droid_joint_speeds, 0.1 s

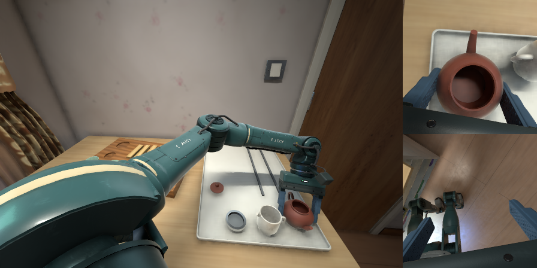R joints -4 121 30 109 -52 100 -148, 336 -344 1115, 0 0 -100, 0 -100 0, 110. L joints 88 22 -102 62 -57 87 -110, 499 100 833, -41 -28 -87, -57 82 0, 80. Torso joints 315. Base. Head 50 29. Camera 88 69 1270, 57 67 -48, 76 -65 0

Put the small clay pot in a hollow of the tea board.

[0.00, 0.00, 0.00, 0.00, 0.00, 0.00, 0.00, 0.00, 0.18, 0.06, 0.08, 0.10, 0.06, 0.17, 0.13, 0.36, 0.001, 0.000, 0.000, 0.00, 0.00, 0.00]
